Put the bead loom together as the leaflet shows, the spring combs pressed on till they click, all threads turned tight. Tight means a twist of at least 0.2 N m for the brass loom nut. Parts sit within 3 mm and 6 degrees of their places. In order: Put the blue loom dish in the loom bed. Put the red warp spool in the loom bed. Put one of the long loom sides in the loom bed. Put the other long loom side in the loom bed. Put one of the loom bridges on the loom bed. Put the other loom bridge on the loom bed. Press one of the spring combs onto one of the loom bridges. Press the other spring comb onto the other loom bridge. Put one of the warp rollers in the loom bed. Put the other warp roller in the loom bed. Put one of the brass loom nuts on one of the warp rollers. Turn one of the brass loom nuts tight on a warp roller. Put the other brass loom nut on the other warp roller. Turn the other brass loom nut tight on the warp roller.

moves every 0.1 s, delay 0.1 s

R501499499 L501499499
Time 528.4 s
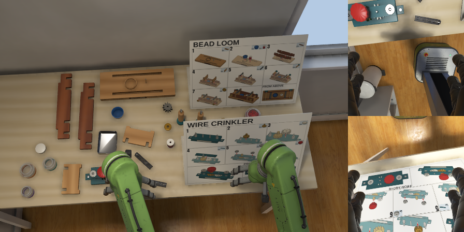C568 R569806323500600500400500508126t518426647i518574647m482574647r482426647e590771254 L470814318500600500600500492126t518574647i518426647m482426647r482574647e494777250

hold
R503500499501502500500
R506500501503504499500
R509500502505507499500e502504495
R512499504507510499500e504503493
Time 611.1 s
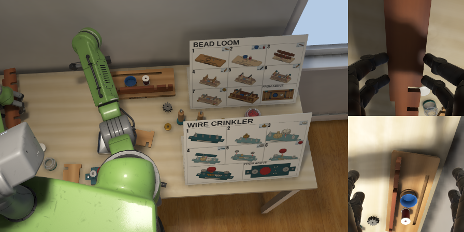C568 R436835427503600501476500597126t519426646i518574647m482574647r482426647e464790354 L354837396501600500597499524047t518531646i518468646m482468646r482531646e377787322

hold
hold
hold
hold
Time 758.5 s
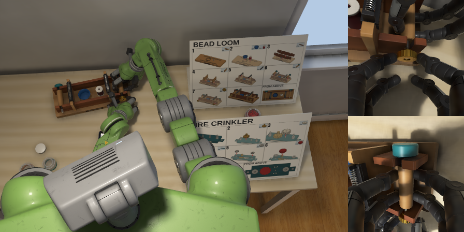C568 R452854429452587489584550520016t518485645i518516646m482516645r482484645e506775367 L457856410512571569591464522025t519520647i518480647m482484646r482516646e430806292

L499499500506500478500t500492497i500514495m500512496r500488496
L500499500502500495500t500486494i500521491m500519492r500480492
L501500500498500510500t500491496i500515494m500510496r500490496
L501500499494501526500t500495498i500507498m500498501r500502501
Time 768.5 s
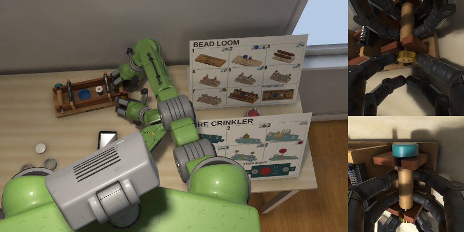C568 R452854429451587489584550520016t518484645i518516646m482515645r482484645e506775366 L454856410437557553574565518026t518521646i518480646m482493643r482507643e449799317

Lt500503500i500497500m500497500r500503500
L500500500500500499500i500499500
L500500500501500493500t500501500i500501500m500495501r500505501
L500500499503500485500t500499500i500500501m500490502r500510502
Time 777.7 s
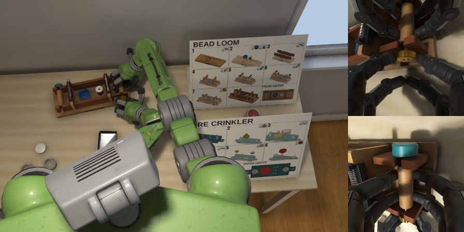C568 R452854429451587489584550520016t518484645i518516645m482515645r482484645e506775366 L455856410450567556586547520027t519521646i518479647m482492643r482508642e444797313

L499500499511500452500m500498500r500502500
L500500499512500448500t500497500i500503500m500493504r500508504
L500498500512500450500t500495500i500505500
L500498500512500455500i500505500m500495503
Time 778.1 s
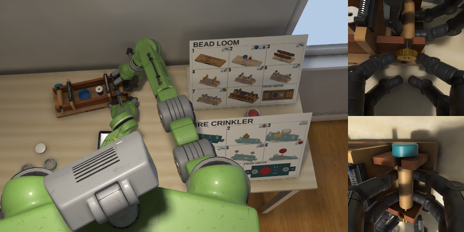C568 R452854429452587489584550520016t518484645i518516645m482515645r482484645e506775366 L456857410501575566595479522025t519521647i518480647m482485646r482515646e432799296

L499498500510500466500t500497498i500505498m500503499r500497499
L499499500507499478500t500491496i500514494m500512495r500487495
L500499500502500494500t500485494i500521491m500520491r500480491
L501500500498500510500t500487495i500518493m500514494r500486494
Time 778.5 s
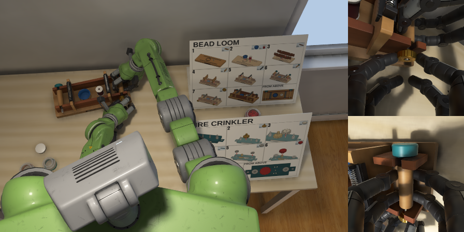C568 R452854429452587489584550520016t518484645i518516645m482515645r482484645e506775366 L456856411523565573583448520022t519520646i518482646m482494642r482506642e430800290

L501500499493501526500t500492498i500510497m500501500r500498500
L501500499491500538500t500491497i500512496m500503499r500497499
L500500500489500548500t500490496i500515494m500506497r500494497
L500500500488499553500t500488495i500518493m500508496r500491496
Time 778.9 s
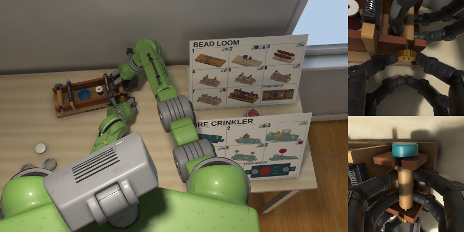C568 R452854429452587489584550520016t518484645i518516646m482515645r482484645e506775366 L456857411490575565597494522022t519519646i518482646m482494643r482506643e433798299

L500499500488499551500t500487495i500520492m500510495r500490495
L501498500489499546500t500489496i500516494m500508496r500492496
L501498499491500535500t500496499i500505498m500503499r500498499
L501498499494500522500t500501500i500499500m500499500r500501500
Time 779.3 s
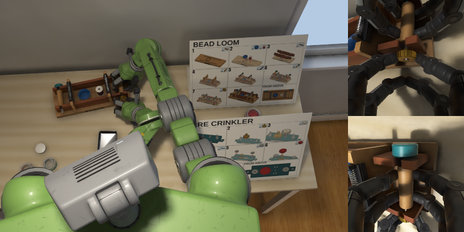C568 R452854429451587489584550520016t518484645i518516645m482515645r482484645e506775366 L455856410444563554581556519022t519519646i518481646m482494643r482506643e447796315

L500499499499500505500t500502500i500499500m500498500r500502500
L499499499502500490500t500502500i500499500m500498500r500502500
L498500499506500474500t500502500i500498500m500498500r500502500
L499501499509500461500t500502500m500498500r500503500
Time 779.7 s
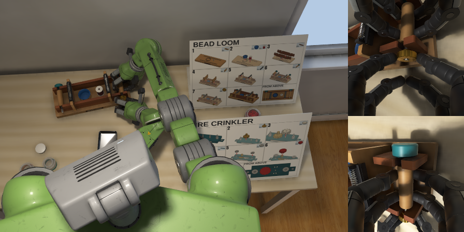C568 R452854429451587489584550520016t518484645i518516645m482515645r482484645e506775366 L455856410450567556586547520027t519522646i518479646m482491643r482508643e444797313

L499501499511500453500t500501500m500496501r500504501
L500500499512500448500t500498501i500502501m500493504r500507504
L500499500512500449500t500496501i500504501
L500498500512500454500t500496500i500505500
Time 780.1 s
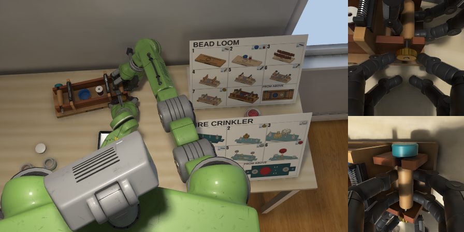C568 R452854429452587489584550520016t518484645i518516645m482515645r482484645e506775366 L456857410501575566595479522026t519521647i518479647m482485646r482515646e432798297

L499498500510500466500i500504498m500502499r500498499
L499499500507499479500t500492497i500513495m500512496r500488496
L500499500502500495500t500486495i500520492m500519492r500481492
L500500500498500510500t500484493i500522490m500519491r500481491
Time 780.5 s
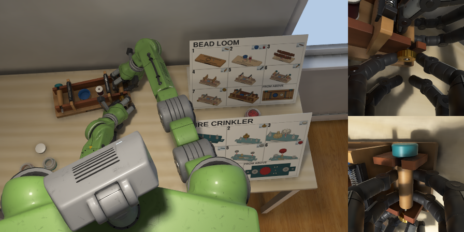C568 R452854429452587489584550520016t518484645i518516645m482515645r482484645e506775366 L456856411523565573583448520022t519520647i518482646m482494643r482506643e430799291

L501500499494500526500i500522491m500513494r500487494
L501500499491500538500t500487495i500519493m500509496r500491496
L500500499488500547500i500518494m500508497r500492497
L500500500487500552500t499488496i500518494
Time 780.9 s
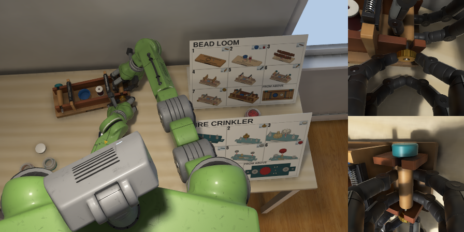C568 R452854429452587489584550520016t518484645i518516646m482515645r482484645e506775366 L456857411490576565597494522021t519519646i518482646m482494643r482506643e433797300

L500500500488499551500t499489496i500517494m500507497r500493497
L501499500489499546500t500492498i500512496m500505498r500495498
L501498499491500535500t500497499i500504499m500502499r500498499
L500498499494500524500t501500500i500499500m500499500r500501500
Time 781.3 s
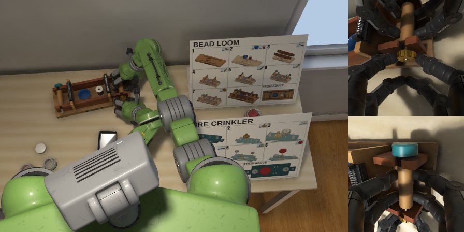C568 R452854429451587489584550520016t518484645i518516645m482515645r482484645e506775366 L455856410444563554581556519022t519519646i518481647m482494644r482506644e447796316

L499499499497500512500t500501500m500499500r500501500
Lt500502500i500499500m500498500r500502500
L499500499i500498500m500498500r500502500
Lt500503500i500496500m500496500r500504500e500509500
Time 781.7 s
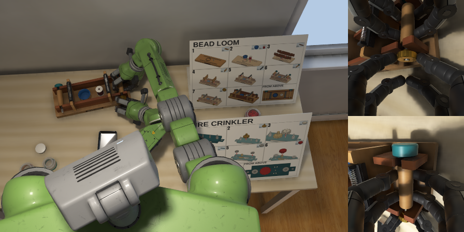C568 R452854429451587489584550520016t518484645i518516645m482515645r482484645e506775366 L454856410438558553574565517027t519522647i518479647m482492644r482508644e450795318

Li500498500m500497500r500503500e500509500
Lm500494501r500506501
Lt500499500m500491502r500509502
L500500500501500499500m500491502r500510502
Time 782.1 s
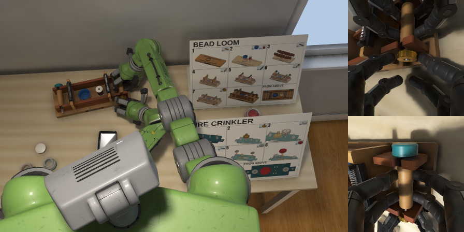C568 R452854429451587489584550520016t518484645i518516645m482515645r482484645e506775366 L454856410438558553574564517031t519524647i518477647m482485645r482515645e450797318

L500500500502500493500m500493502
L500500500504500485500m500495501r500504501
L499500499506500473500r500502501
L499500499509500462500
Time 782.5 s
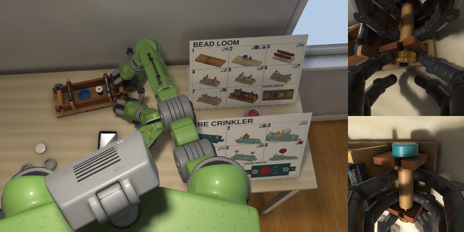C568 R452854429451587489584550520016t518484645i518516645m482515645r482484645e506775366 L455857411450567556586547520030t519523647i518477647m482478646r482522646e444797313

L499500499511500453500r500501500
L499500499513500449500t499497500i500504500m500503500r500497500
L500499499513500450500t499495500i500506500m500505500r500495500
L500498499512500455500t500495500r500495500
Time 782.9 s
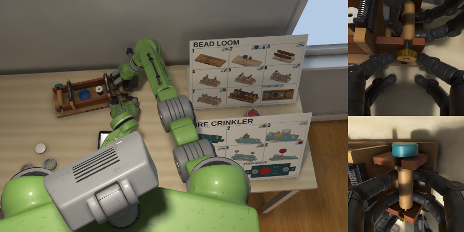C568 R452854429452587489584550520016t518484645i518516645m482515645r482484645e506775366 L456857411500574567595479523025t518521647i518480647m482480646r482520647e432799296

L499498500509500465500t500499500i500503499m500501500r500499500
L499499501506500478500t500493497i500511496m500508497r500492497
L500500500502500495500t500487494i500519492m500516493r500484493
L501500500498500510500t500485494i500520492m500517493r500483493
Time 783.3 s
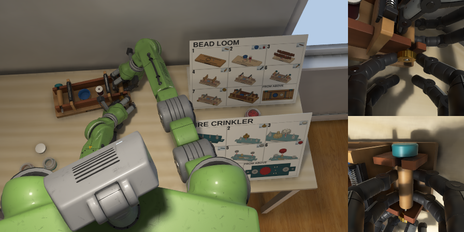C568 R452854429452587489584550520016t518484645i518516645m482515645r482484645e506775366 L456856411523564573583448520022t518520647i518482646m482489643r482511644e430800291

L502501499494501526500t500491497i500512496m500503499r500497499
L501501499491501538500t500490496i500515494m500500501r500499500
L500501499489500548500t500489496i500517493m500503499r500497499
L500500500487499553500t500487495i500520492m500506497r500494497
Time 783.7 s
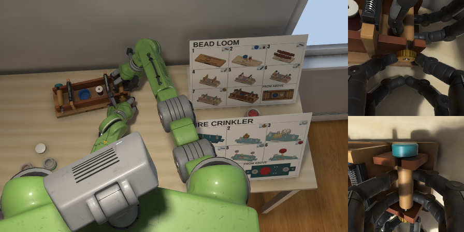C568 R452854429452587489584550520016t518484645i518516646m482515645r482484645e506775366 L456857411490575565597494522021t518519646i518482646m482493642r482506642e433798299

L501499500488499552500t500485494i500521491m500508496r500492496
L501499500489499546500t500488496i500517494m500506497r500494497
L501498500492499535500t500496499i500506498m500502499r500498499
L500498499494500522500t500501500i500499500m500499500r500501500
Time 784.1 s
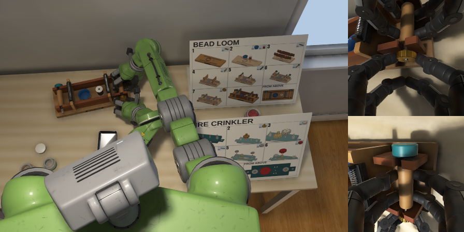C568 R452854429451587489584550520016t518484645i518516645m482515645r482484645e506775366 L455856411444562555581556520022t518519646i518481647m482493642r482506642e447797316

L500499499498500505500t500502500m500498501r500502501
L499499499502500490500t500502500i500499500m500498501r500502501
L498500499506500474500t500502500i500498500m500497501r500503501
L499501499509500462500t500502500m500497500r500503500
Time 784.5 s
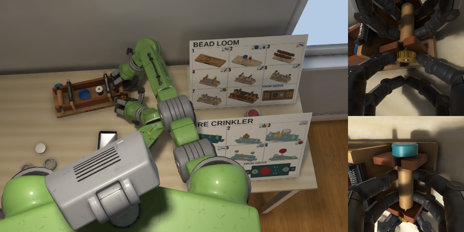C568 R452854429451587489584550520016t518484645i518516645m482515645r482484645e506775366 L455856411450567556586547520027t518522646i518479647m482491643r482508643e444797313

L499501499511500453500t500501500m500496501r500504501
L500500499512500448500t500497500i500503500m500494504r500507504
L500499499513500449500t500495500i500505500
L500498500512500455500i500505500
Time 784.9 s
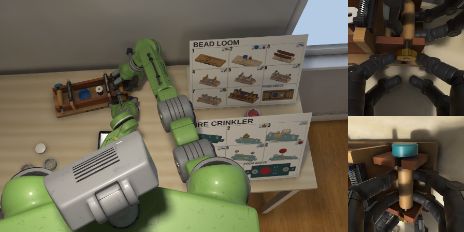C568 R452854429452587489584550520016t518484645i518516645m482515645r482484645e506775366 L456857411501574567595478523025t518520647i518480647m482485646r482515646e432798297

L499499500509500466500t500498499i500505498m500502499r500497499
L499499500507500478500t500492497i500513495m500512495r500488495
L500500500502500495500t500486494i500521491m500519491r500480491
L501500500498500510500t500489496i500515494m500512495r500489495
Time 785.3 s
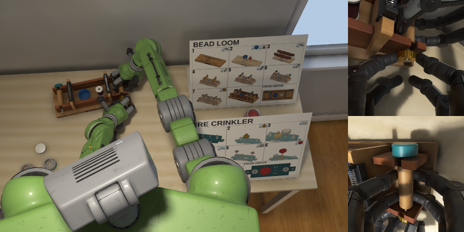C568 R452854429452587489584550520016t518484645i518516645m482515645r482484645e506775366 L456856411523564573583447520022t518520646i518482646m482494642r482506642e430799291

L501500499493501526500t500491497i500512496m500503499r500497499
L501500499491500538500t500490496i500515494m500505498r500495498
L500500500489500548500t500488496i500517494m500508497r500493497
L500500500488499553500t500487495i500520492m500510496r500490496
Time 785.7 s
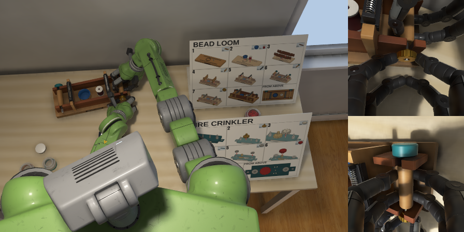C568 R452854429452587489584550520016t518484645i518516646m482515645r482484645e506775366 L456857411490575565597494522021t519519646i518482646m482494643r482506643e433797300

L500499500488499552500t500485494i500522491m500512494r500488494
L501499500489499547500t500489496i500517494m500509496r500491496
L501498499491500535500t500496499i500506498m500503499r500497499
L501498499494500522500t500501500i500499500m500499500r500501500
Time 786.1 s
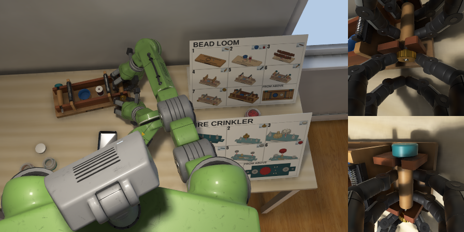C568 R452854429451587489584550520016t518484645i518516645m482515645r482484645e506775366 L455856411444562555581555519022t519519646i518481647m482494643r482506643e447796316

L500499499498500505500t500502500m500499500r500502500
L499499499502500490500t500502500i500499500m500498500r500502500
L498500499506500474500t500502500i500499500m500498500r500502500
L499501499509500462500t500503500i500498500m500497500r500503500
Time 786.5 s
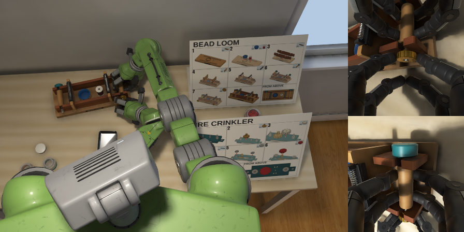C568 R452854429451587489584550520016t518484645i518516645m482515645r482484645e506775366 L455856411451567556586547520027t519522646i518479647m482492643r482508643e444796313

L499501499511500453500t500501500r500502500
L499500499512500448500t500498501i500503500m500493504r500507504
L500499499512500449500t500496501i500505500
L500498500512500455500t500496500i500505500m500495502r500505502
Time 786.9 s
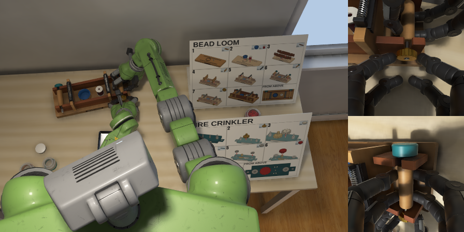C568 R452854429452587489584550520016t518484645i518516645m482515645r482484645e506775366 L456857411501575567595478522025t519521647i518480647m482485646r482515646e432797297

L499498500510500466500i500504499m500503499r500497499
L499499500507500478500t500492497i500513495m500512495r500488495
L500500500502500495500t500486494i500520491m500520491r500480491
L501500500498500510500t500485494i500521491m500517492r500483492
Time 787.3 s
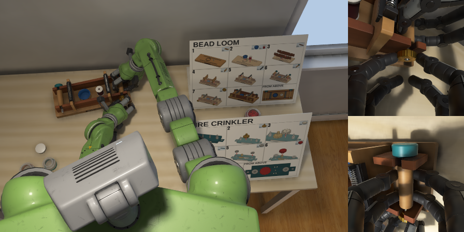C568 R452854429452587489584550520016t518484645i518516645m482515645r482484645e506775366 L456856411524564573583448519022t519520647i518482646m482494643r482506643e430799291

L502500500493500526500i500520492m500511495r500489495
L501500500490500538500m500510496r500490496
L500500500489500548500t500487495i500519492
L500500500488500553500i500519493
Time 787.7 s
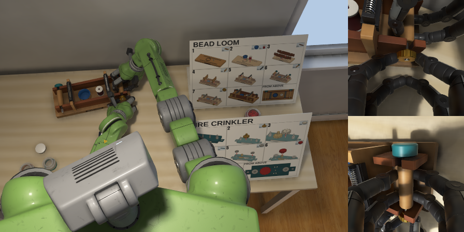C568 R452854429452587489584550520016t518484645i518516646m482515645r482484645e506775366 L456857411490576565597494522021t519519646i518482646m482494643r482506643e433796300

L500499500488499552500t499488496i500517493m500509496r500491496
L501499500489499546500t499492498i500513496m500506498r500494498
L501499500492499535500t500497499i500505499m500502499r500498499
L500499499494500524500t501500500i500499500m500499500r500501500
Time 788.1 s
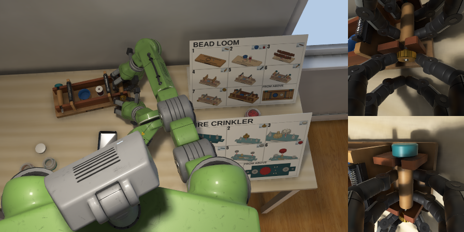C568 R452854429451587489584550520016t518484645i518516645m482515645r482484645e506775366 L455856411444562555581555520022t518519646i518481647m482494644r482506644e447795316

L499499499497500512500t501502500
Lt500502500i500499500m500498500r500502500
Lt500502500i500499500m500498500r500502500
Lt500503500i500497500m500497500r500503500
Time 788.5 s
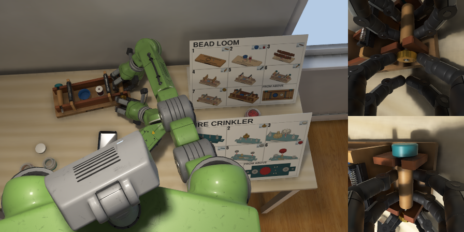C568 R452854429451587489584550520016t518484645i518516645m482515645r482484645e506775366 L454856411438558553575564518027t519522647i518479647m482492644r482508644e450795318

hold
Li500499499m500491501r500509501
Rt500521490i501473487m501472486r501529485 L500500499500500497500t499499500m500489502r500511502
L500500499502500491500i500499500m500490502r500510502
L499500499505500479500i500499501
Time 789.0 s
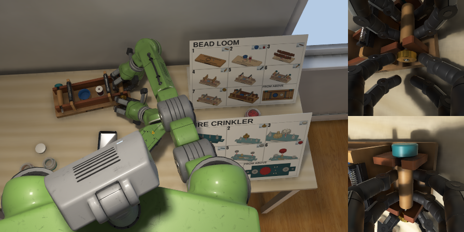C568 R452854429451587489584550520016t518484645i518516646m482515645r482484645e506775366 L454856411440559553577562518030t519523647i518478646m482482645r482518645e448795317

L499500499508500467500m500497501r500503501
L499500499510500457500m500498501r500502501
L499500499512500450500
L500499500513500449500t500495500i500506500m500504500r500496500
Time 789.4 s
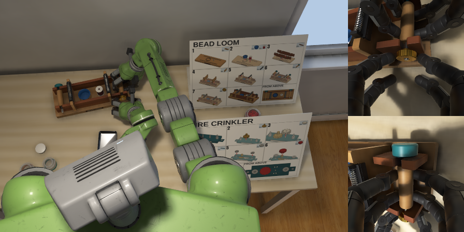C568 R452854429451587489584550520016t518484645i518516646m482515645r482484645e506775366 L455857411473575561596516523030t518523647i518477647m482478646r482522646e435796303

L500499500512501451500m500505500r500495500
L500498500511500460500t500495500i500506500m500505500r500495500
L499498500508500472500t500497499i500506498m500504499r500496499
L499499500504500487500t500490496i500514494m500512495r500488495
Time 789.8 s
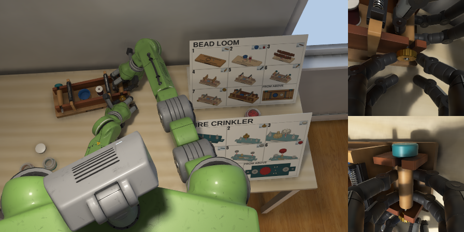C568 R452854429452587489584550520016t518484645i518516646m482515645r482484645e506775366 L457856411519567572586453521024t518520647i518480648m482482647r482518647e430797292

L500500500500500502500t500485493i500522490m500519491r500481491
L501501499496500518500t500489495i500515494m500510496r500490496
L501501499492500533500t500488495i500517493m500504498r500496498
L501501499489500544500t500487495i500519492m500505498r500495498
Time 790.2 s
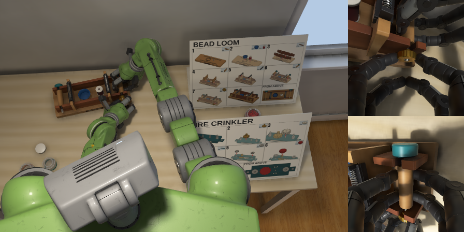C568 R452854429452587489584550520016t518484645i518516646m482515645r482484645e506775366 L456857411513570570590462521021t518519646i518482646m482494642r482506642e431796295

L500500500488500551500t500485494i500522490m500508496r500492496
L500499500488499552500
L500499500488499549500i500521491
L501498499490499541500t500492497i500511496m500504498r500496498
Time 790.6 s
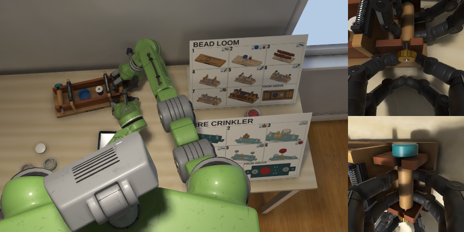C568 R452854429451587489584550520016t518484645i518516646m482515645r482484645e506775366 L455857411462571559593531522021t518519646i518482646m482494641r482506641e442795311

L501498499493500529500t500501500i500500501m500500501r500500501
Li500499500m500499500r500501500
L500499499500500498500t500501500i500499500m500498500r500502500
L499500499504500482500t500502500i500499499m500498500r500502500
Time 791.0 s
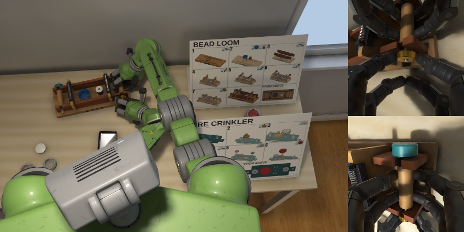C568 R452854429451587489584550520016t518484645i518516646m482515645r482484645e506775366 L455856411440560554577561518025t518521646i518480647m482493642r482507642e448794317

L498500499508500467500t500502500i500498499m500498500r500502500
L498501499510500456500m500498500r500502500
L499500499512500450500t500499500i500499500
L500499499512500449500t500496501i500503501m500493505r500507505
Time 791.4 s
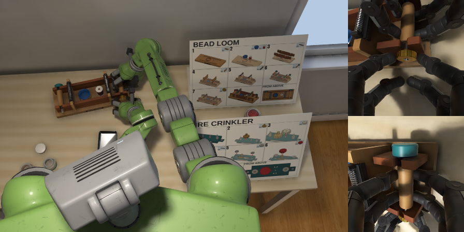C568 R452854429451587489584550520016t518484645i518516646m482515645r482484645e506775366 L455857411474575561596515523029t518522646i518478646m482490642r482510642e435795303

L501499499512500451500
L500498500511500460500t500501500i500504500m500495503r500505503
L499498500509500472500t500496498i500505498m500502499r500498499
L499499501t500490496i500512495m500512495r500488495
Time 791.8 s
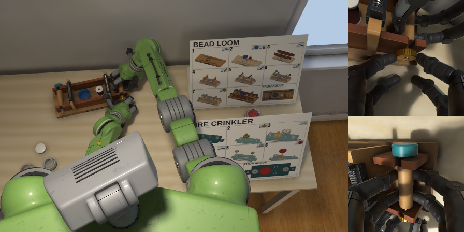C568 R452854429451587489584550520016t518484645i518516646m482515645r482484645e506775366 L457856411519567572586453521025t518521647i518480647m482484646r482516646e430796292

L500500500500500502500t500484495i500520492m500519492r500481492
L501500499495500518500t500484494i500522491m500518492r500482492
L501501499492500533500t500483494i500523491
L500501500489500544500t500485494i500521492m500511495r500489495
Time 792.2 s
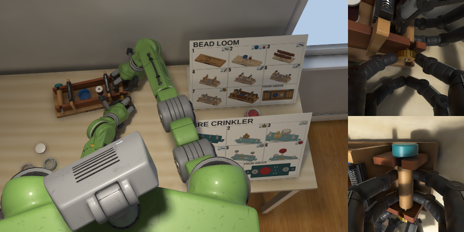C568 R452854429452587489584550520016t518484645i518516646m482515645r482484645e506775366 L456856411513570570590462521021t518518646i518481646m482494642r482506642e431795295

L500501500488500551500t500486495i500519493m500509496r500491496
L500500500488499552500t500488496i500518494m500507497r500493497
L500499500488499549500t500489496i500516494m500506497r500494497
L500498500490499541500t500494498i500509497m500503499r500497499
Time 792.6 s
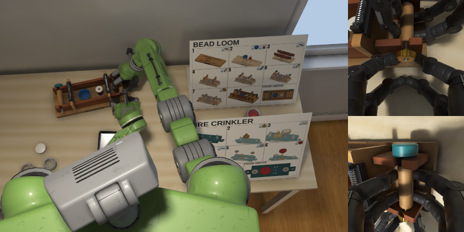C568 R452854429451587489584550520016t518484645i518516646m482515645r482484645e506775366 L455857411463571559593531522021t518518646i518481646m482494643r482506643e442794311

L500498500493500530500t500499500i500501500m500501500r500499500
Lt500501500i500499500m500499500r500501500
L500499499500500497500t500501500i500499500m500499500r500501500
L499500499504499481500t500502499i500498499m500498499r500502499
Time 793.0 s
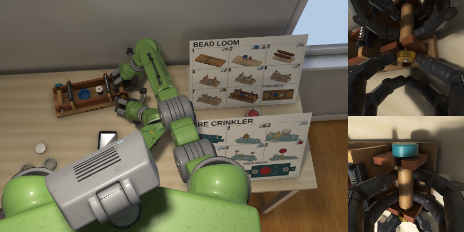C568 R452854429451587489584550520016t518484645i518516646m482515645r482484645e506775366 L455856411440559554577561518025t518520647i518479647m482493643r482507643e448794317

L498500498508500467500i500498500m500497500r500503500
L498501499510500457500t500503500i500497500m500497500r500503500
L499500499512500450500t500502500i500499500m500495501r500505501
L501499499512500448500i500504500m500493503r500507503
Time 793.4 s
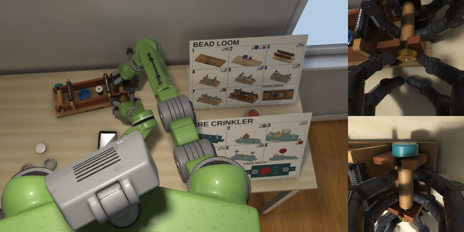C568 R452854429451587489584550520016t518484645i518516646m482515645r482484645e506775366 L455857411473575561596516523030t518523646i518477646m482490643r482510643e436794303

L501499499512501451500m500494503
L500498500511500460500t500501500i500504500
L498498501509499471500t500500501i500501500
Lt500495499i500506498m500506498r500494498
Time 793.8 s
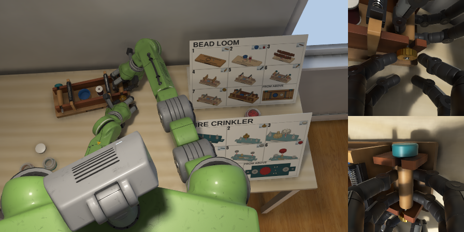C568 R452854429452587489584550520016t518484645i518516646m482515645r482484645e506775366 L457856411519567572586453521028t518524646i518480647m482483646r482516646e430796292

L500500500500500502500t500489497i500515495m500514495r500486495
L502500499495501519500t500484494i500522491m500521491r500479491
L502500499492501533500
L501500499490500544500t500485495i500523490m500513494r500487494
